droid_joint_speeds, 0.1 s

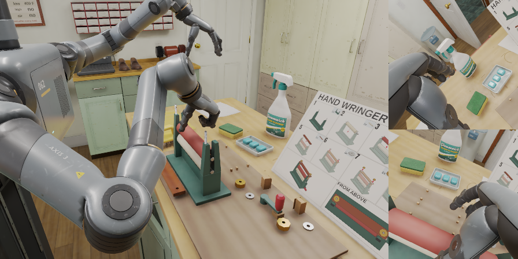R joints 47 41 -44 127 48 -87 70, 500 17 187, -17 28 -95, 97 22 -11, 56, tips 17 -4 124, 28 94 125, 6 44 75, -13 40 67. L joints 62 80 -30 118 77 -89 50, 568 252 367, 0 0 -100, -100 0 0, 96, tips 17 13 122, 29 -106 123, 6 -107 125, -18 -107 121. Torso joints 694. Base. Camera 365 -676 503, 16 89 -42, 98 -18 -2

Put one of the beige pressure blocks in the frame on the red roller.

[0.15, 0.02, 0.10, -0.48, 0.08, -0.07, -0.03, 0.56, 0.000, 0.039, 0.001, -0.004, -0.037, 0.001, 0.000, 0.000, 0.000, 0.000, 0.000, 0.000, -0.01, 0.01, 0.01, 0.01, 0.01, 0.00, 0.00, 0.00, 0.000, 0.000, 0.000, 0.000, 0.000, 0.000, 0.000, 0.000, 0.000, 0.000, 0.000, 0.000, 0.000, 0.000, 0.000, 0.00]
